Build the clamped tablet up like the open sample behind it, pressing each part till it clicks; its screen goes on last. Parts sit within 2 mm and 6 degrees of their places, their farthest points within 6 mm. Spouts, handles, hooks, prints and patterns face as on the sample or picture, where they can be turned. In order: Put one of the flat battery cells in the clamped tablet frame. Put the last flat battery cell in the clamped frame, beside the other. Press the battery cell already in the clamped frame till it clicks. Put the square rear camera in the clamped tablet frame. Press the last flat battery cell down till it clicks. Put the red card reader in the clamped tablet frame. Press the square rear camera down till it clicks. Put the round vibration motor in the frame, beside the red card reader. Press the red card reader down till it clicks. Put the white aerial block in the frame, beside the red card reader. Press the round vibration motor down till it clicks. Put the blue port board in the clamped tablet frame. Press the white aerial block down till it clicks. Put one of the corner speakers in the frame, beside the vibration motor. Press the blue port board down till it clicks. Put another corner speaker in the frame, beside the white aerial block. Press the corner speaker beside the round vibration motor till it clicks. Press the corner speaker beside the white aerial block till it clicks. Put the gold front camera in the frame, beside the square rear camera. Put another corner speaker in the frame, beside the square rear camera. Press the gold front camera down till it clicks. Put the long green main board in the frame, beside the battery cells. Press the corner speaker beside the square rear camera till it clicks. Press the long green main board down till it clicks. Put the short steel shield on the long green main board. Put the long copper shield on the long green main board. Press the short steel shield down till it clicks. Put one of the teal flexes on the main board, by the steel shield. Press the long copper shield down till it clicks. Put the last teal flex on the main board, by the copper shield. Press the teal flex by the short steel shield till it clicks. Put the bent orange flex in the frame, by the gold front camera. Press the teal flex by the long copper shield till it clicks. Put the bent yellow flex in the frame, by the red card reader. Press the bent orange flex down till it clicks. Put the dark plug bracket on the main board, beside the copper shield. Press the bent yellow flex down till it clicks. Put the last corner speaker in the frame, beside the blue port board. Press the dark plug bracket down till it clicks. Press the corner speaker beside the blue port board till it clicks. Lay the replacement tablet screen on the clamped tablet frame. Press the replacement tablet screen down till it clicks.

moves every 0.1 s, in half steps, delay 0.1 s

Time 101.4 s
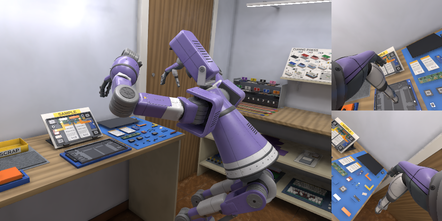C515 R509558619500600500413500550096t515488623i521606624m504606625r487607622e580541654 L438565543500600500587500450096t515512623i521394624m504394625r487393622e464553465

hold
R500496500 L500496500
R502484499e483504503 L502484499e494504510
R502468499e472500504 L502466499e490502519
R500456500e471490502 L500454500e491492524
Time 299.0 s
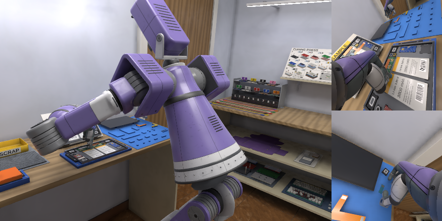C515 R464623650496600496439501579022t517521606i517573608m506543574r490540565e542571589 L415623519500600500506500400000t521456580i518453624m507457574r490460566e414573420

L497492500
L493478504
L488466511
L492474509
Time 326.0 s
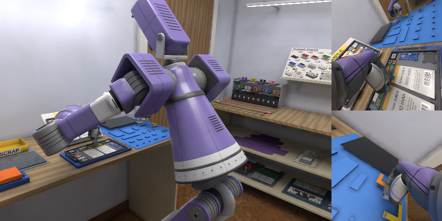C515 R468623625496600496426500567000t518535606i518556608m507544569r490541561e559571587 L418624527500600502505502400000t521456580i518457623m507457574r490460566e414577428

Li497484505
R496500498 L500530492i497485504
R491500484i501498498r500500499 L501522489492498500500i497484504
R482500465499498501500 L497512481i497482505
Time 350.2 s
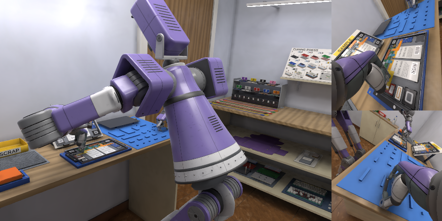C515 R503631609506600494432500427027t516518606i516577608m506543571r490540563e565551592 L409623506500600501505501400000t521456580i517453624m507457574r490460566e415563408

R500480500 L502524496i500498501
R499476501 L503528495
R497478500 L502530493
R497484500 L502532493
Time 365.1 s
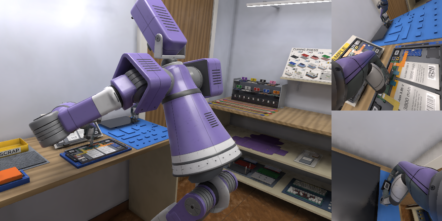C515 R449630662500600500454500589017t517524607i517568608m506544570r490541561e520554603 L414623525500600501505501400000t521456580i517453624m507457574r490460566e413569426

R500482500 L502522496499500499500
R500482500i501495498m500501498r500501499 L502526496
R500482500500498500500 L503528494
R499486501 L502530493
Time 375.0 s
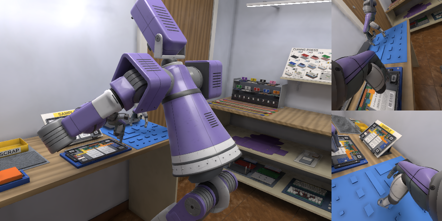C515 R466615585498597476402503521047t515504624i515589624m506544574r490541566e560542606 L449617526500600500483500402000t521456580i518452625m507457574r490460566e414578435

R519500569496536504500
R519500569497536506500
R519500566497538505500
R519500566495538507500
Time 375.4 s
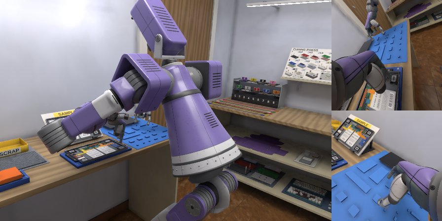C515 R469615599489596475411502545047t515504624i515589624m506544574r490541566e567543604 L450617526500600500483500402000t521456580i518452625m507457574r490460566e414578435

R517500558497532506500
R515500546498524504500
R507500526499514501500
hold
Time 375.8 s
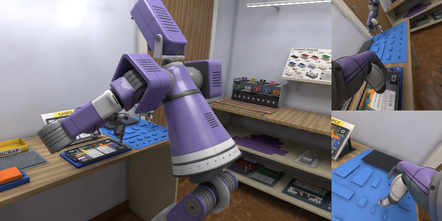C515 R472615611479595476424500565047t515504624i515589624m506544574r490541566e571543602 L449617526500600500483500402000t521456580i518452625m507457574r490460566e414578435

hold
hold
hold
R500500500 L501512499
L502524496
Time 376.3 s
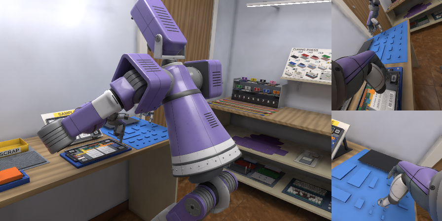C515 R472615613479595476425500566047t515504624i515589624m506544574r490541566e572543602 L449617526500600500483500402000t521456580i518452625m507457574r490460566e414578435

L502528496
L500524497
L500518500
L500514500
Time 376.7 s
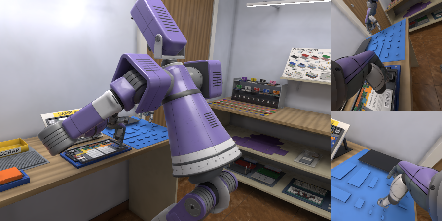C515 R472615613479595476425500566047t515504624i515589624m506544574r490541566e572543602 L450622526500600500483500402000t521456580i518452625m507457574r490460566e416579434

L500514500
L500518500i499499500
L499524499
L499526496
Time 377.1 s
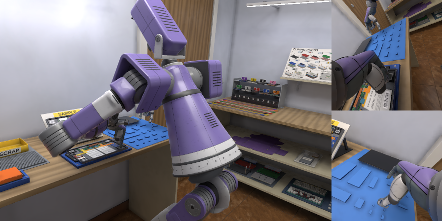C515 R473615613479595476425500566047t515504624i515589624m506544574r490541566e572543602 L450623526500600501483501402000t521456580i518455624m507457574r490460566e416580433

L499528493497500500500i499495502
L499530490i499493503
L499530490i498492503
hold
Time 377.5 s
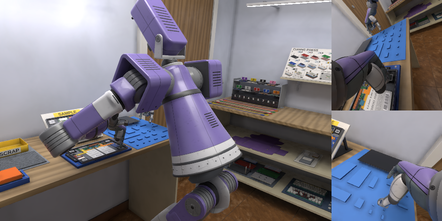C515 R473615613479595476425500566047t515504624i515589624m506544574r490541566e571543602 L450624527500600502482502402000t521456580i518458622m507457574r490460566e416580433

hold
L499506490494494500500i498491503
L499482493495488497500i498490503
L494464505497478494500i498491503
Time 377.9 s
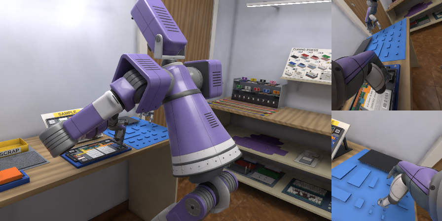C515 R473615612479595476425500566047t515504624i515589624m506544574r490541566e571543602 L450623526501600500485500401000t521456580i517453624m507457574r490460566e416580433

L492456518500468492500i499498501
L486468529500462492500i500501500e498510531
L482480537501460489500
L479490543502462490500
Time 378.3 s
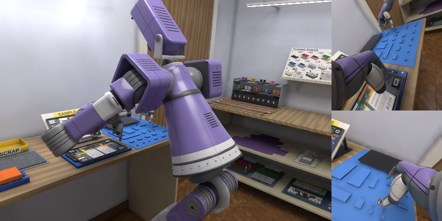C515 R472614613479595476425500566047t515504624i515589624m506544574r490541566e572543602 L448616530507600501508500400000t521456580i517450625m507457574r490460566e416582437

L478496544502460490500
L478498544502460490500
L479498543503460492500
L479496543503462492500
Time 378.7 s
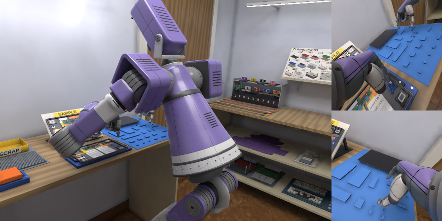C515 R472615613479595476425500566047t515504624i515589624m506544574r490541566e571543602 L444615539514599505535499406000t521456580i517453624m507457574r490460566e418587445

L481496544506460492500
L479498543506460492500
L481498541506462492500
L482498540505464493500
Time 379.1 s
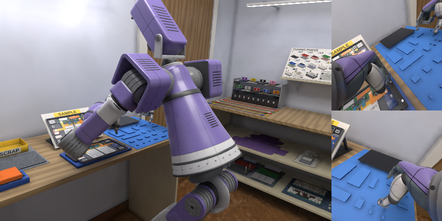C515 R472615613479595476425500566047t515504624i515589624m506544574r490541566e571543602 L440614549518598513560499420000t521456580i517453624m507457574r490460566e422592454

L485498535506468495500
L490500522504480499500
L495500507503492500500
hold
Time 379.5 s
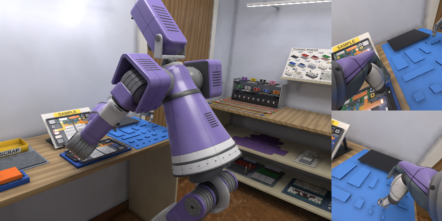C515 R472615613479595476425500566047t515504624i515589624m506544574r490541566e571543602 L437614555518597519573500432000t521456580i517453624m507457574r490460566e425596461

hold
hold
Lt500500507i499491502
Lt498507528i498478504
Lt495531542i496458502
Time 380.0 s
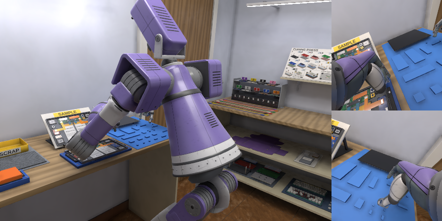C515 R472615613479595476425500566047t515504624i515589624m506544574r490541566e571543602 L437614555518596519574500432000t521456584i517450625m507457574r490460566e425596461

Lt495549535i499449498
Lt496548515
Lt499526501
Lt499512497i500493498
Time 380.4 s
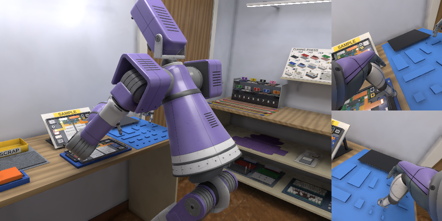C515 R472615613479595476425500566047t515504624i515589624m506544574r490541566e571543602 L437614555518596519574500432062t515505625i515398625m507457574r490460566e425596461

Lt500505499
hold
hold
hold
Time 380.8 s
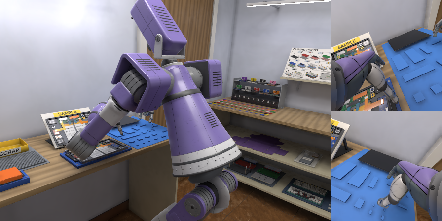C515 R472615613479595476425500566047t515504624i515589624m506544574r490541566e571543602 L437614555518596519574500432072t515512623i515395624m507457574r490460566e425596461

Rt500498500i500502501
Rt500493501i499508502
Rt500488501i500513501
Rt500487499i500512499
Rt500491498i501507498
hold
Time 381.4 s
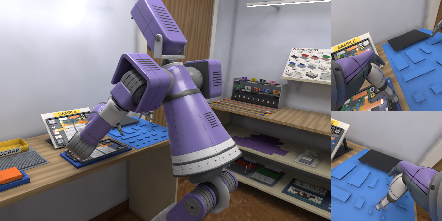C515 R472615613479595476425500566066t515492624i515603625m506544574r490541566e571543602 L437614555518596519574500432071t515512623i515395624m507457574r490460566e425596461

hold
Rt500499500
hold
hold
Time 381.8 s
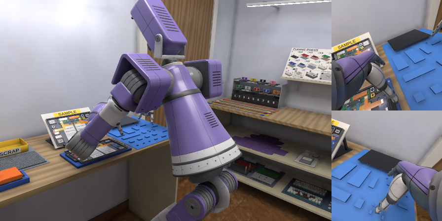C515 R472615613479595476425500566070t515487623i516601625m506544574r490541566e571543602 L437614555518596519574500432071t515512623i515395624m507457574r490460566e425596461

hold
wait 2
R495500512t500509501i499497500 L499502517t500495501i500504501
R487502528t500515501i499491500 L495504539t500489501i500509501
R478504544t500515501i500490500 L489504566t500485501i500511501e500492559
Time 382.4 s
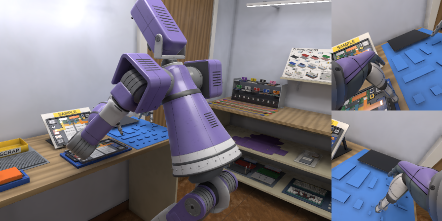C515 R472615614479595476425500566063t515493624i515598626m506544574r490541566e571543602 L437614557518596519574500432068t515510623i515398625m507457574r490460566e426596462

R471504558t500506500e460496515 L483504585
R467504570t500503500i500499499e448494517 L471506593500502500500i500506500
R462504580501500501500t500504500i500499500 L457508595t500504499i500503500
R462506580t500502500 L443508589t500499500i500509500m500500499r500500498
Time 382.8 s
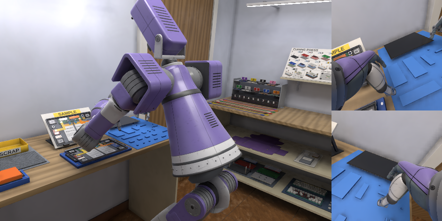C515 R466616627479595476425500566049t515503624i515590625m506544574r490541566e563543605 L432615574518597518573499432049t515496624i515408625m507457574r490460566e426594476

R462506580 L435508583t500499500i500501500m499500500r500499500
R462504580t500499500 L428506578t500494500i500504501m500500499r500500499
R462504580 L425508575t500499500i500497500m500500501r500500501
R465506575 L427508571i500499500
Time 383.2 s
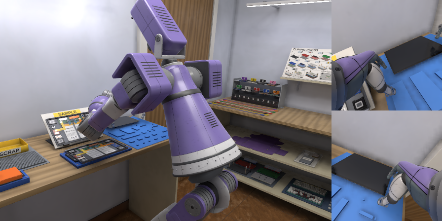C515 R458617643479595475425500566046t515505624i515589626m506544574r490541566e551545607 L419617591518597518573499432045t515495625i515413626m506457573r490460565e426588490

R471504564 L433506563501500501500
R479504548 L446504551
R484502533 L463502536
R492502518 L481502517
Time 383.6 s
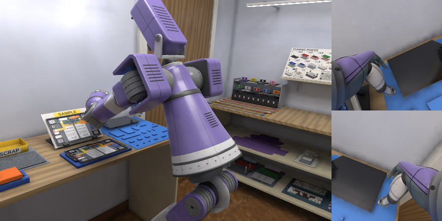C515 R452618655479594475425500566047t515504624i515589626m506544574r490541566e537551607 L406618603518597518573499431046t515495625i515411625m506457574r490460566e428579502

hold
hold
L500500500
R500502500 L499502501
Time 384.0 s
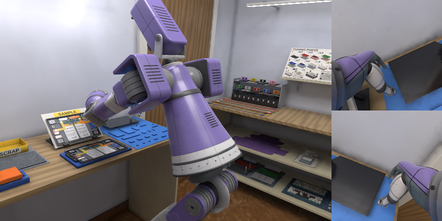C515 R451618656479595476425500566047t515504624i515589626m506544574r490541566e534552606 L405618605518597519573500432046t515495625i515411625m506457574r490460566e428577505

R499516499 L500514503
R499532496500502500500 L501528504
R499540496 L504536504
R497534497 L504532504
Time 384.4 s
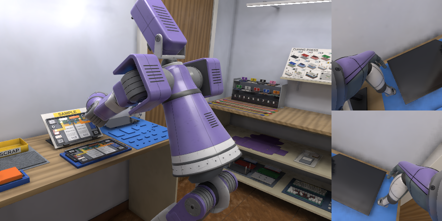C515 R451622656478595476426500567047t515504624i515589626m506544574r490541566e534554606 L405622605518597519573500432046t515495625i515411625m506457574r490460566e429578505

R496522496 L504522504
R493508493 L505510506500498500500e503494506
R493500493 L507500507e500492506
R493500493e497490503 L507498507
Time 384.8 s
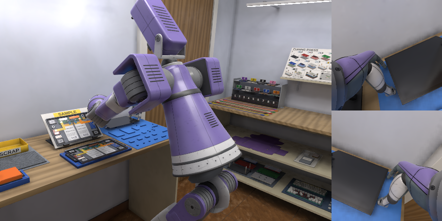C515 R450626655478595476426500567047t515504624i515589626m506544574r490541566e532557605 L406626606517597519573500432046t515495625i515411625m506457574r490460566e431578506

R495500494 L505500506
L505498506
R496498496
R496496496 L504494504i501499500
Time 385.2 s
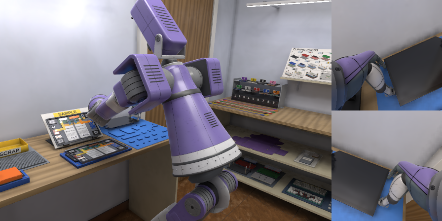C515 R450626654478595476426500567047t514504624i514589626m506544574r490541566e532555605 L406626607517597519574500432047t513496625i514411625m506457574r490460566e431578507

R496490496 L503488503
R497484497t503500501 L503482503t503500499
R497480497 L504480502
R497480497i502500500 L506480503t504501499
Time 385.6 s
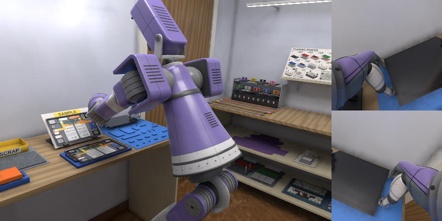C515 R449623654478595476426500567047t514504624i514589626m506544574r490541566e533554606 L406624607517597519574500432047t513495624i514411625m506457574r490460566e431577507

R497486497 L504484502t504501500
Rt502504500i501496500m500500499r500500499 Li502500500
R496498496t502505500i501495500m500500497r500500497 Lt504500501
hold
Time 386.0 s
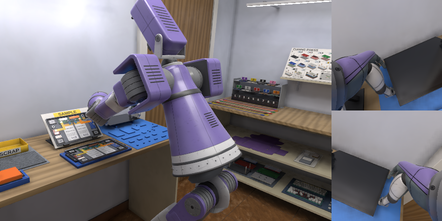C515 R450621654478595476426500567045t513506625i514588625m506544573r490541565e533552606 L406621607517597519574500432047t514496624i515411625m506457574r490460566e430577507

Rm500500497r500500497 Lt504500501
R497498497t502501500i501499501m500500497r500500497
R502488490t502500500r500501499 L509488498t504500500
R509478483i501500500m500500499 L518478490t504500500
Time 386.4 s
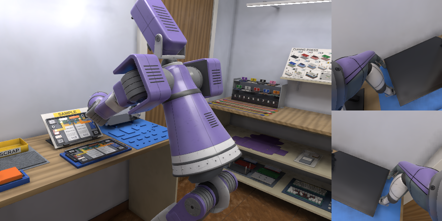C515 R450621654478595477426500567043t513507625i514587625m506544570r490541561e534552606 L406621607517597519574500432047t514496625i515411625m506457574r490460566e430577507

R524478467m500500501r500500501 L531476472
R541484450t502501500i501498500 L546482456t505500500
R553490433i501498500 L560488441
R563492424t502500500i501499500 L570492431
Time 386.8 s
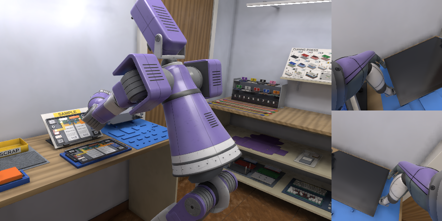C515 R454618649478595477426500567043t513507625i514588625m506544569r490541562e543548607 L411618602517597519574500432047t515496624i515411625m506457574r490460566e428581501

R564496418m500500501r500500501e587472489 L570496426e493540436
R561496418t502499500e580478484 L568498426
R558498412i502500500m500500501 L565500420
R553498409m500500501r500500501 L560498417
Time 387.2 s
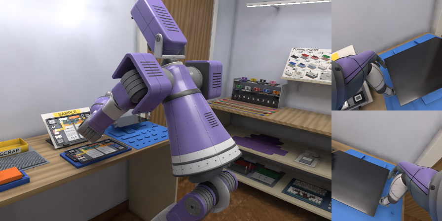C515 R469617632478595477426499567044t512507624i513588625m506544570r490541563e561542605 L426617585517597519574500432047t515496624i515411625m506457574r490460566e427589488

R546500405 L553498412
R535500404m500500501 L543498410t504499500
R518500398 L525500405i500499500e490514417
R500500395 L507500403e484504407
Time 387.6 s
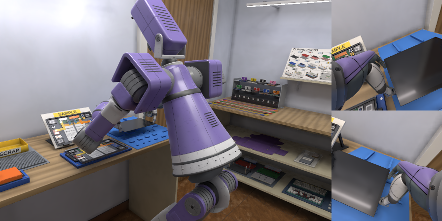C515 R478617614478595477426500567044t512507624i514588625m506544571r490541563e575542600 L436617567517597519574500432047t515496624i515411625m506457574r490460566e427595473

R481500396t503499500 L488500403502500496500e481494398
R468500399 L477500405e483482391
R458502403 L465502408503500497500i501499501e483470386
R451500404 L459502410503500497500
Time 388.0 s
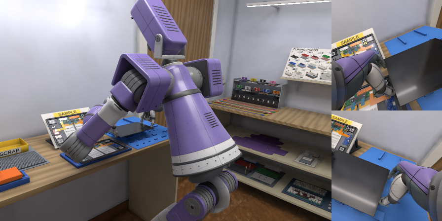C515 R475617594478595477426500567044t512507624i514588625m506544572r490541563e574544600 L432617547518596520574500432047t515496624i515411625m506457574r490460566e424594453

R448502407e422526524 L455502411502500496500t504499500
R447500408e412526522 L454500413503502497500t502498501i501498500
R445500406 L451500412504502496500t501494501i501503500m500500498r500500499
R445500406 L452500414i501504500m500500497r500500497
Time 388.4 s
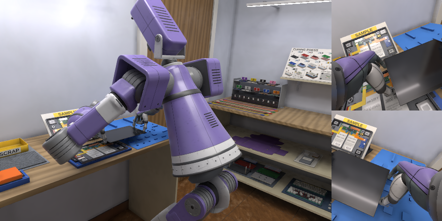C515 R465618576479595476426500567044t513506624i514588625m506544572r490541563e560550605 L422617528520595522573500432047t514495624i515410626m506457574r490460566e421584429

R447500408 L453500415503500497500m500500497
R447502411e391538493 L455502414m500500497r500500497
R445502409e386536484 L454502413m500500497r500500497
R448504412500498500500e389536476 L455504417i501503500m500500497
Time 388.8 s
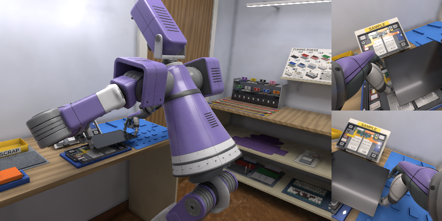C515 R455618558479595476426500567044t513506624i514588625m506544572r490541563e540558605 L412618511521595524574500432042t513491625i514412626m506457570r490460562e421562410

R453506421r500500501e405536470 L459506427m500500497r500499498
R461508436e424530469 L468508440m500499498
R470508452 L478508458t502500500
R479510468 L487512474t502501500i502500500m500500501
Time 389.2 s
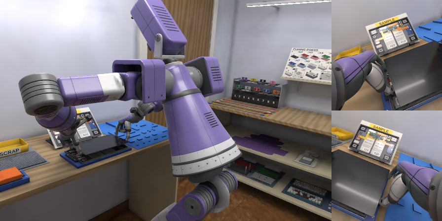C515 R447620544479595476426500567044t513506624i514588625m506544572r490541564e521564600 L404619496521595524574500433041t513491625i514413626m506456567r490459560e420537405

R488506484 L495508488r500500501
R493504493 Lt502501500m500501502r500500502
Lt502501500i501499500m500500502
Lm500500502r500500502
